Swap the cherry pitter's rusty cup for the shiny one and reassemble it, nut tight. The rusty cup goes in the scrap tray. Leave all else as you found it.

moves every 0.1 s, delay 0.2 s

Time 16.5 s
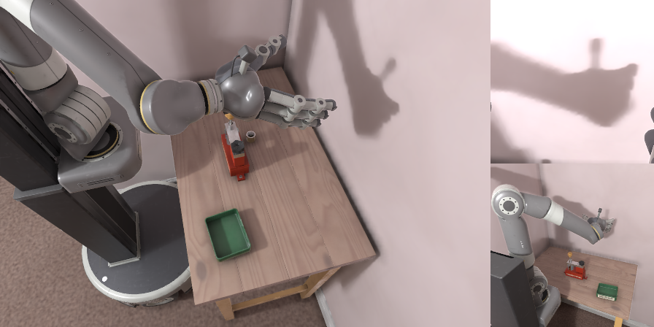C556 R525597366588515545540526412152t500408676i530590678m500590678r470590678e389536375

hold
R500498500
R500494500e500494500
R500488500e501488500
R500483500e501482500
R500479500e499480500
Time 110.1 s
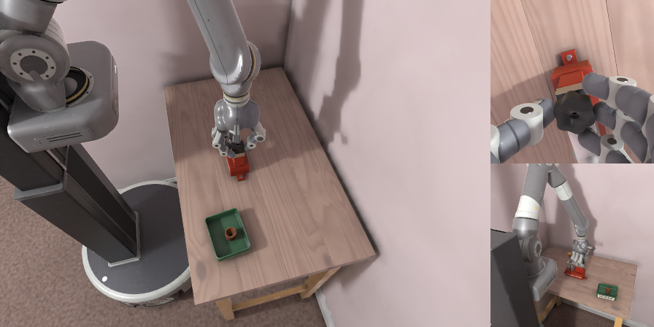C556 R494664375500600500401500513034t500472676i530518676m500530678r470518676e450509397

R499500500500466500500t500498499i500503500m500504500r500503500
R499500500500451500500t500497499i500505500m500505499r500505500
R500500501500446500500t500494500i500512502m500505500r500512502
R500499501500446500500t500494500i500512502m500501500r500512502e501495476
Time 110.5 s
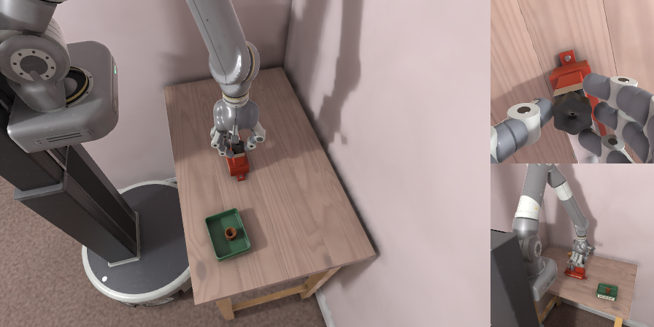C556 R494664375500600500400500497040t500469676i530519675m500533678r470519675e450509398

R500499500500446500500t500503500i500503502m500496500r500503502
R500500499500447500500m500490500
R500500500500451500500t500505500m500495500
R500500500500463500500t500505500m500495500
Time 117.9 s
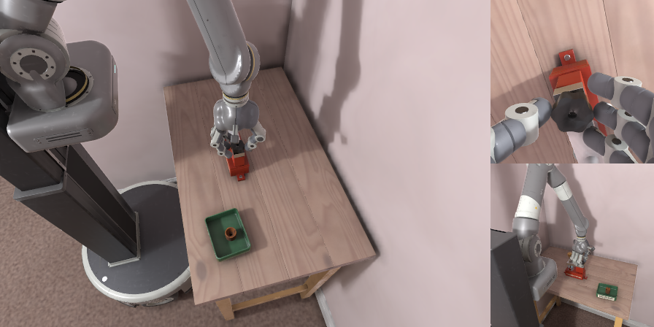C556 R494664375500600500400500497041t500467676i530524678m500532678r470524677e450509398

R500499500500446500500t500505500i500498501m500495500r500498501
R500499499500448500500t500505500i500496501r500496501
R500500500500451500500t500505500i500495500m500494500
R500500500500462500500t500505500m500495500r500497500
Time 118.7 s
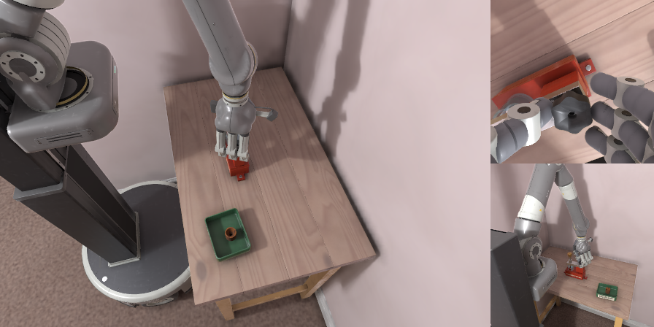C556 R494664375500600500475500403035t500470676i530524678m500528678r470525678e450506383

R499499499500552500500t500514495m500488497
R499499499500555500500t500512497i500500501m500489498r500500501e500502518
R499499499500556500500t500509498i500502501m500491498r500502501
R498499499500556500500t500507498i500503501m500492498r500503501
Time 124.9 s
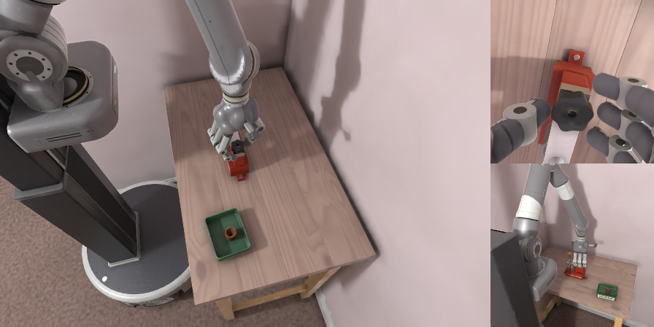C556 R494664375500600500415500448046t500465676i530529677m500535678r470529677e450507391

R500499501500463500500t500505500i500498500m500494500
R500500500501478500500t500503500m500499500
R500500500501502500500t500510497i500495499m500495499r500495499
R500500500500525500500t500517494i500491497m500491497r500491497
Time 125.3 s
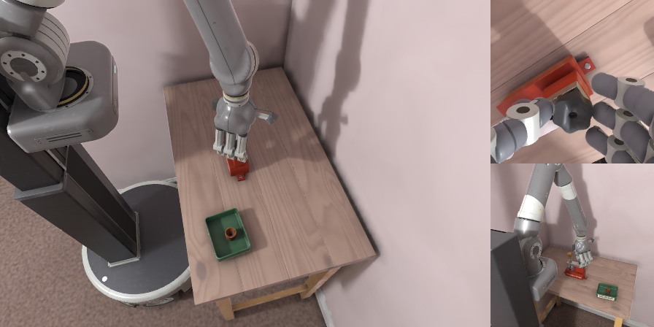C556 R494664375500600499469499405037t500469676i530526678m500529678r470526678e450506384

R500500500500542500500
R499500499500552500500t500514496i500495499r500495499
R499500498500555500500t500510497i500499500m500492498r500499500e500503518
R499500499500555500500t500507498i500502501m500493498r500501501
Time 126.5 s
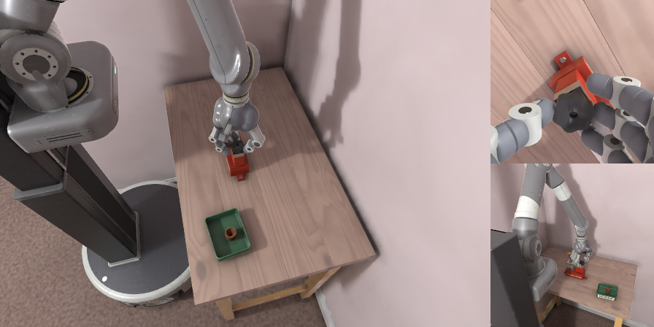C556 R494664375500600500407500538035t500471676i530522677m500529678r470521677e450510402

Rt500506498i500499499m500495499
R499500501500499500500t500502500i500501500m500498500r500501500
R499500501500495500500t500499500i500502501m500501500
R499500501500478500500t500497500i500504501m500502500r500504501
R499500500500460500500t500496500i500505501m500504500r500505501
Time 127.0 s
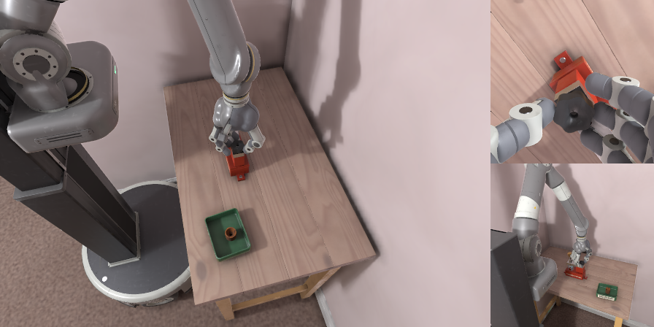C556 R494664375500600500408500538034t500472676i530521677m500529678r470520677e450510402

R500500499500450500500t500496500i500506500m500505500r500506500
R500499500500446500500t500494500i500509500r500509500
R501499500500446500500t500496500m500501500r500508500
R500500500500447500500t500505500i500497500m500495500r500498501e501496476
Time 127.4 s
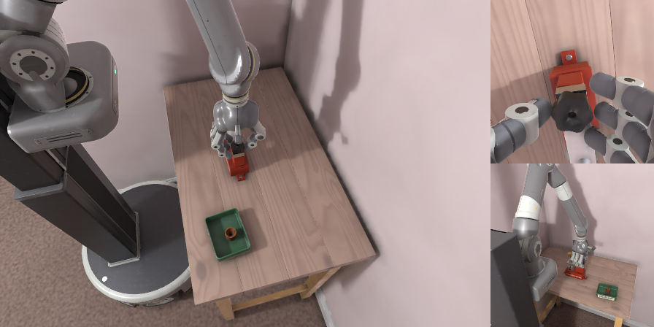C556 R494664375500600500401500487042t500467676i530526678m500533678r470525678e450509396

R500500500500447500500t500505500i500495501r500496501
R500499499500450500500t500506500i500495500m500494500
R500500500500463500500t500505500i500497500m500494500r500497500
R500500500500479500500t500507498i500497499m500497499r500497499
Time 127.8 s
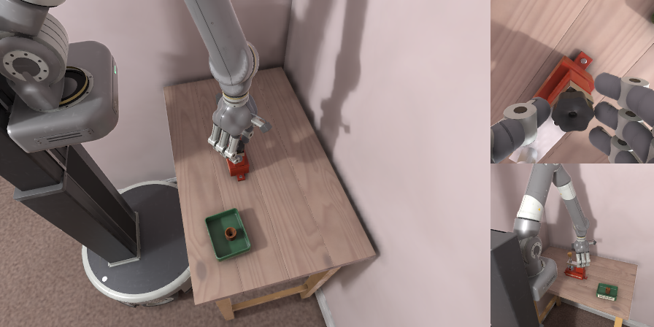C556 R494664375500600500442500418040t500468676i530528678m500531678r470528678e450507386

R500500500500503500500t500513496i500494498m500494498r500493498
R500500500501525500500t500517494i500492497m500491497r500492497
R500500499500541500500t500514495i500495498m500492497r500495498
R499500499500551500500t500513496i500496499m500490497r500496499
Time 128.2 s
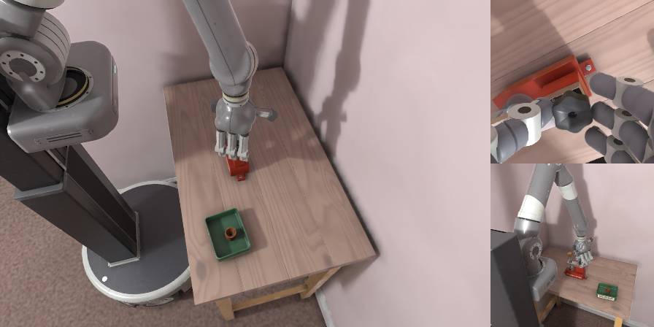C556 R494664375500600500471500404034t500471676i530524677m500529678r470524678e450506383

R499500499500555500500t500511497i500499501m500490498r500499501
R499499499500556500500t500509498i500500501m500490498e500503518
R499499499500556500500t500508498i500501501m500492499r500501501
R498500500500555500500t500505498m500494499
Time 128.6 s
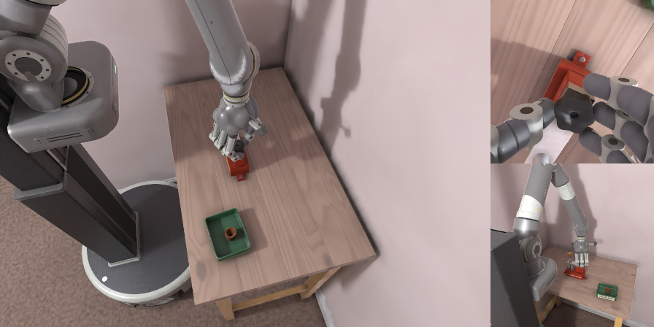C556 R494664375500600500416500446033t500473675i530518676m500529678r470518676e450508391

R499500500500547500500t500502499m500498500
R499500500500533500500t500500499m500501500
R499500500500499500500t500499500i500502500m500502500r500502500
R499500500500466500500t500498500i500504500m500504500r500504500
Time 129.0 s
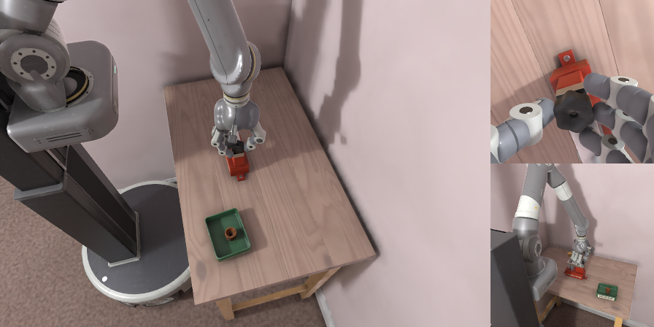C556 R494664375500600500401500514034t500472676i530519677m500529678r470519677e450510400

R499499500500450500500t500497500i500505500m500505500r500505500
R500499500500446500500t500493500i500511501r500511501
R500500501500446500500t500493500i500510501m500501500r500510501
R500500500500446500500t500504500i500501501m500494499r500501501e500495475
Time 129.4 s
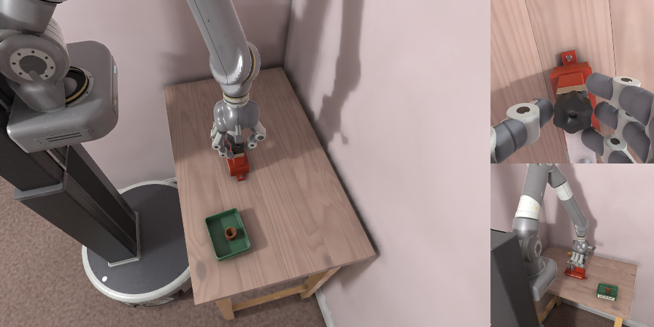C556 R494664375500600500400500498040t500469676i530521677m500532679r470521677e450509396

R500500500500447500500t500505500
R501499499501450500500t500505500m500494499
R500499500501462500500t500505500m500495500
R500500500500479500500t500501500i500501500m500501500
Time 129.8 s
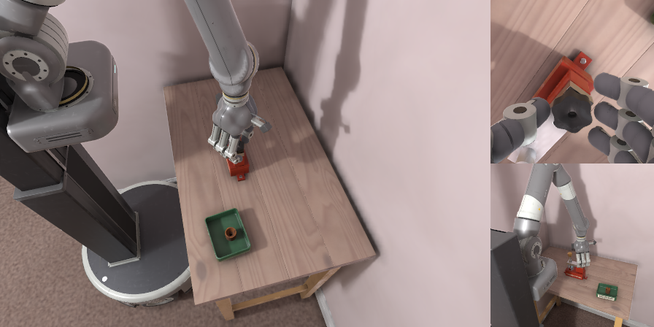C556 R494664375500600499442500419040t500468676i530528678m500531678r470528678e450507386

R499500500500503500500t500511497i500495499m500495499r500495499
R500500500500525500500t500521493i500490497m500490497r500490497
R500500500500542500500t500523491i500488496m500488496r500488496
R499500499500551500500t500518493i500493498m500489497r500493498
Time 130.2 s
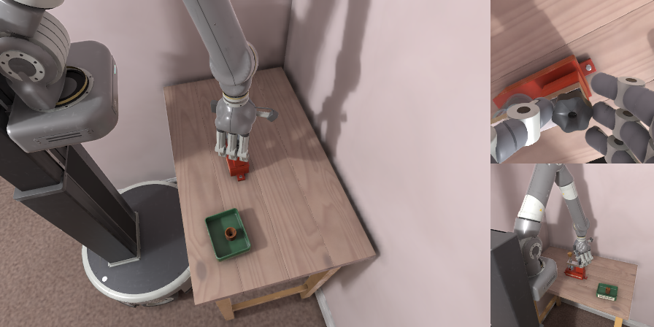C556 R494664375500600500475500403036t500469676i530526678m500529678r470526678e450506383

R499500498500555500500t500515495
R498500498500556500500t500510497i500502501m500490498r500502501
R498500499500556500500t500507498i500503502m500491499r500503502e499504519
R498500499500554500500t500505499i500504502m500493499r500504502
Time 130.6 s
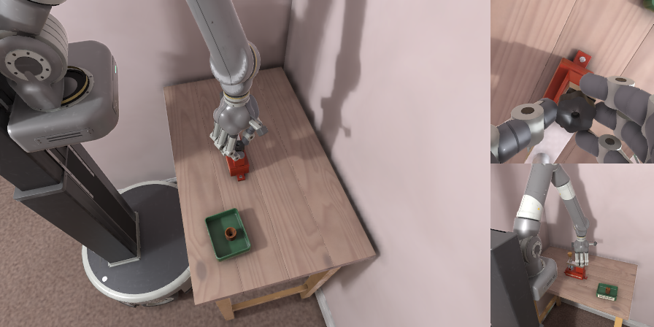C556 R494664376500600500422500438033t500474675i530515675m500530678r470515675e450507391

R498500500500547500500t500504499i500504501m500494499r500504501
R498500500500536500500t500503499i500504501r500504501
R499500500500521500500t500502500m500495500
Rt500502500i500502501r500503501
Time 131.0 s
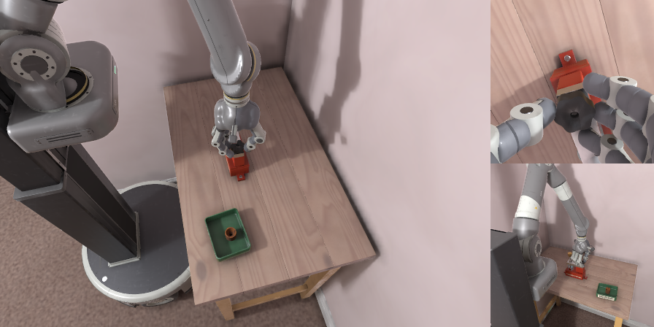C556 R494664375500600500402500521034t500472676i530519677m500530678r470518677e450510400

Rt500503499m500495499r500501500
Rm500496499r500501500
Rt500502499m500497499
Rt500501500m500499500
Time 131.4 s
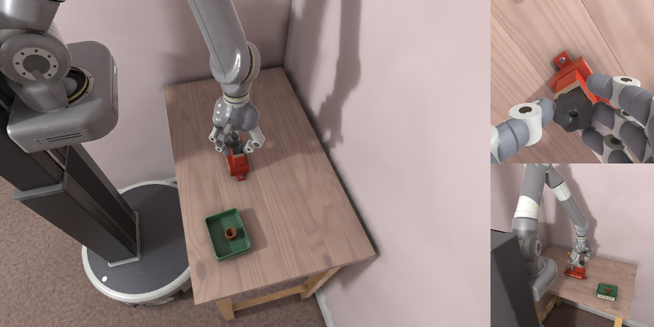C556 R494664375500600500408500539035t500471676i530522678m500529678r470522677e450510402

R499501501500495500500t500499500m500501500
R499501501500478500500t500498500i500502500m500502500r500502500
R500500500500460500500t500497500i500504500m500504500r500504500
R500499500500450500500t500496500i500505500m500505500r500505500
R500500500500447500500t500494500i500509500r500509500
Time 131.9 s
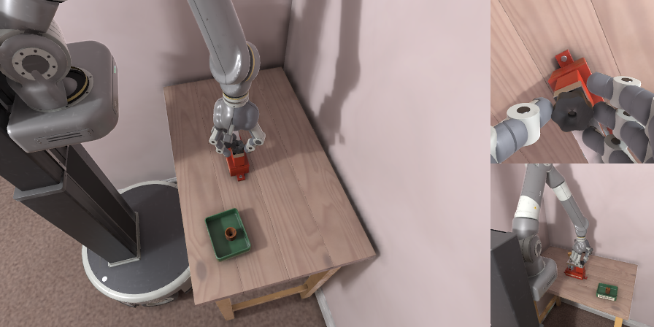C556 R494664375500600500401500517038t500469676i530523678m500530679r470523677e450510401

R500500500500446500500t500496500m500501500e501495474
R500500500500446500500t500506499i500498500m500494499r500498500
R500499499501447500500t500506499i500496500r500496500
R500499500501451500500t500506500m500494500
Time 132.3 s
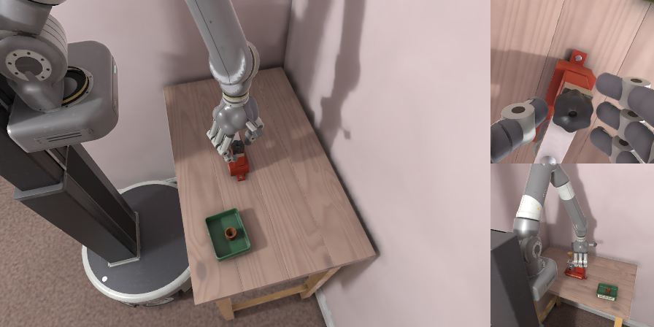C556 R494664375500600499420500440047t500464676i530531678m500534679r470531678e450507391

R500500500500463500500t500501500i500498500m500495500r500497500
R500500500500478500500t500505499i500498500m500498500r500499500
R500500500500502500500t500516494i500493498m500493497r500493498
R500500500500525500500t500526490i500488497m500488496r500489497
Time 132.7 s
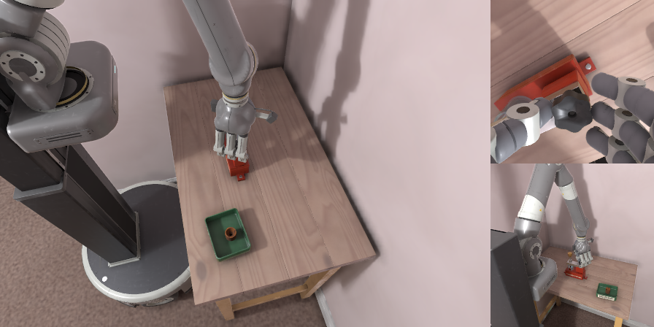C556 R494664375500600500473500404036t500469676i530526678m500528678r470526678e450506383

R500500500500542500500t500523491i500490497
R500500499500552500500t500521492i500493498m500485496r500493498
R499499498500555500500t500516495i500498500m500486497r500498500
R498499498500556500500t500512497i500502501m500488498r500502501e499503518
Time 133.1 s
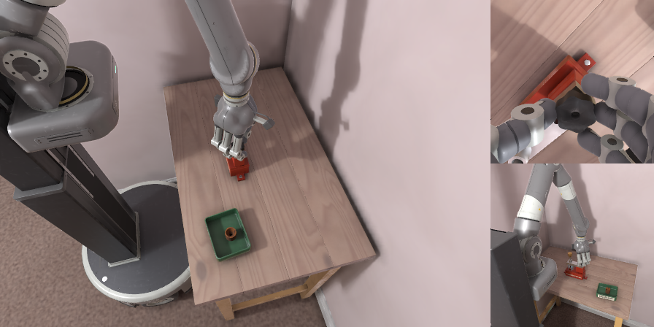C556 R494664376500600500436500423032t500474674i530516675m500530678r470516675e450507387

R498500498500556500500t500508498i500504502m500490498r500504502
R497500499500554500500t500506499i500505502m500491499r500505502
R498500500500547500500t500504499i500505502m500493499r500505502
R498500500500537500500t500502499i500504501m500494499r500505501
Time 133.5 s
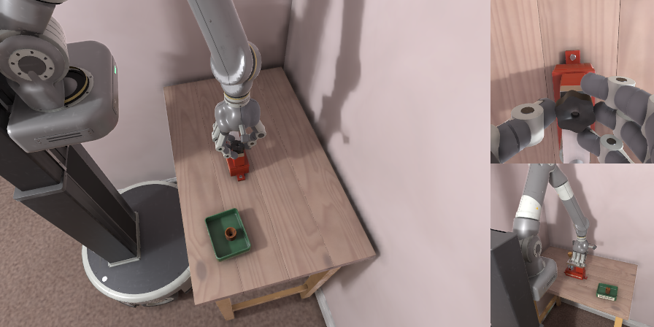C556 R494664375500600500400500495033t500473675i530517676m500530678r470517676e450509395

R498500500500522500500i500504501m500495499
Rt500501500m500496499r500503501
Rt500503499m500495498
Rt500506499i500500499m500494499r500499500
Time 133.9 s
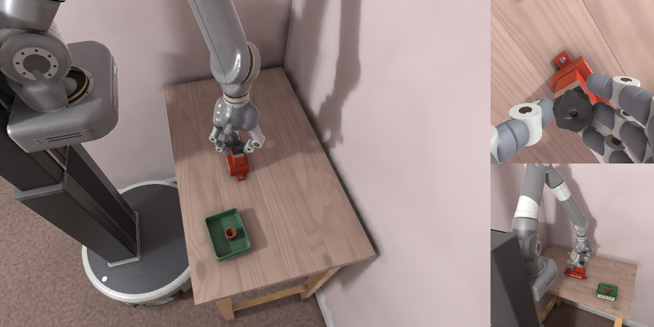C556 R494664375500600500408500539035t500471676i530522678m500529679r470523677e450510402

Rt500505499i500499500m500496499
Rt500502500m500499500r500499500
R500500500500495500500t500499500i500501500m500501500r500501500
R499500500500478500500t500497500i500503500m500503500r500503500
R499500500500460500500t500496500i500505500m500504500r500505500
R500500500500450500500t500496500i500505500m500505500r500506500
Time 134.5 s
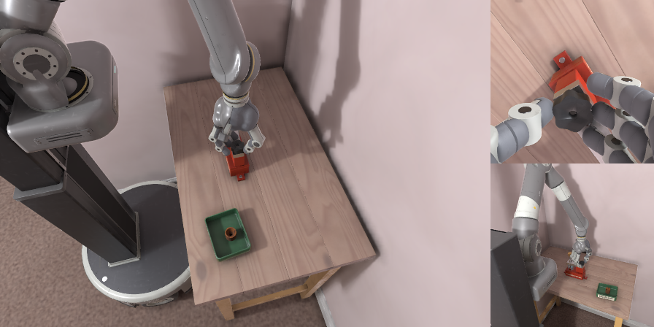C556 R494664375500600500407500538035t500470676i530522678m500529678r470523678e450510402

R501500500500447500500t500495499i500508500m500503499r500508500e501494474
R501500500500446500500t500497499i500507500
R500500500500446500500t500506500i500497501m500495500r500496501
R500500500500447500500t500505500i500496500m500496500r500496500
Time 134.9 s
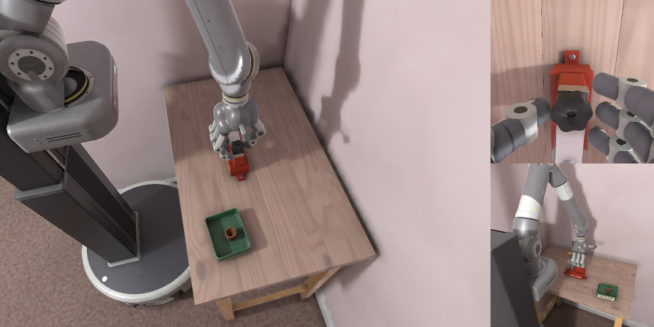C556 R494664375500600499406500467045t500466676i530528678m500534678r470529678e450508393

R500499500501451500500m500496500r500495500
R500499500501462500500t500505500i500497500m500495500r500497500
R500500500500478500500t500499500
R500500500500503500500t500502499i500499500m500499500r500499500
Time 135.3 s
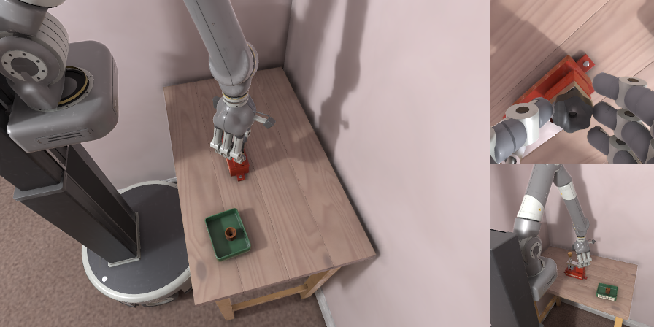C556 R494664375500600500458500409038t500469676i530527678m500530678r470527678e450506384

R500500500500525500500t500510497i500496499m500496499r500496499
R499501500500542500500t500519494i500493497m500492497r500492497
R500501500500551500500t500520493i500491497m500490497r500491497
R499500500500554500500i500493498m500489497r500492498e500503518
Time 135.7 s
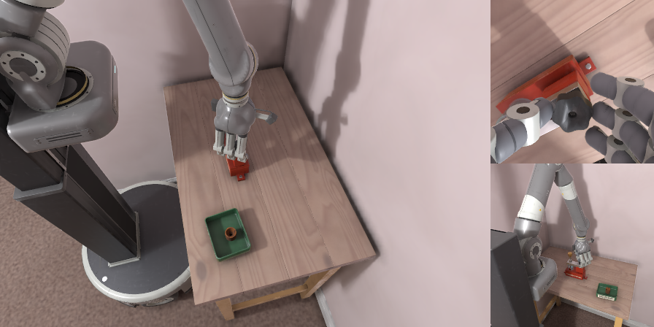C556 R494664375500600500465500406036t500469676i530525678m500529678r470526678e450506384

R498500499500555500500t500515495i500497500r500496499
R498500499500556500500t500511497i500500501m500489498r500500501
R497500500500554500500t500509498i500502501m500491498r500503501
R498500500500546500500t500507498i500503501m500492498r500504501
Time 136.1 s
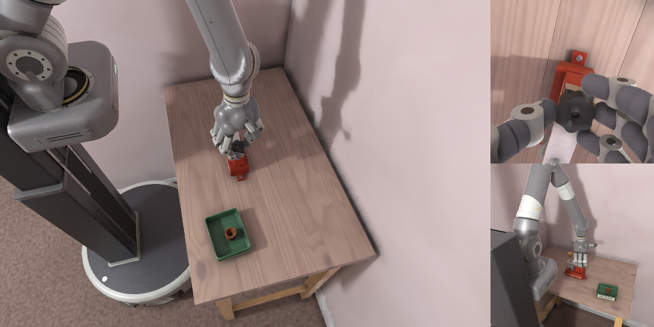C556 R494664375500600500406500465033t500474675i530517675m500530678r470516675e450508393

R498500500501536500500t500505499i500504501m500493499r500504501
R498500500500521500500t500504499i500504501m500494499r500504501
R498500500500508500500t500503499m500495499
Ri500502501m500494499
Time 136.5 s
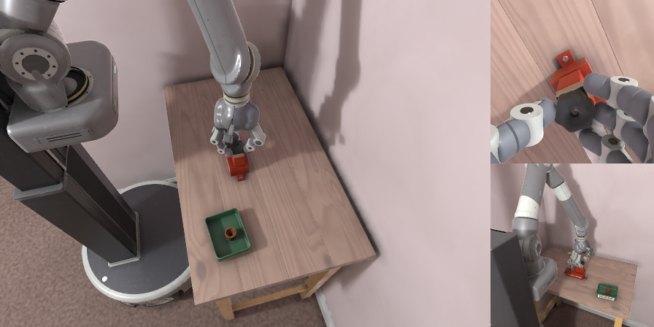C556 R494664375500600500405500532034t500473675i530519676m500530678r470519676e450510402

Rm500493499
Rm500495499
Rt500502500i500499500m500499500
R499500499500495500500t500499500i500500499m500501500
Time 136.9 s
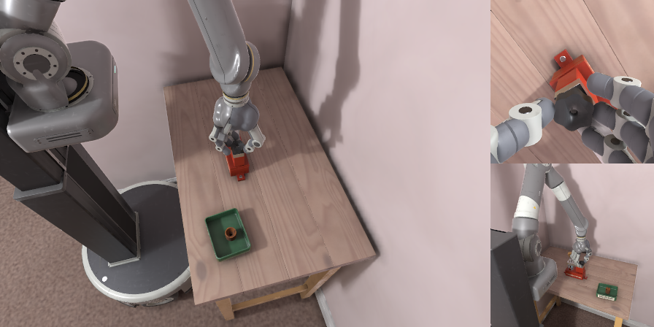C556 R494664375501600500408500539035t500471676i530522678m500530678r470522677e450510403

R499500499500478501500t500498500i500502499m500503500r500502500
R499500499500460501500t500497500i500504500m500504500r500504500e501495480
R499500500500450500500t500496500i500505500m500505500r500505500
R499500500500447500500t500494500i500508501m500503500r500509501
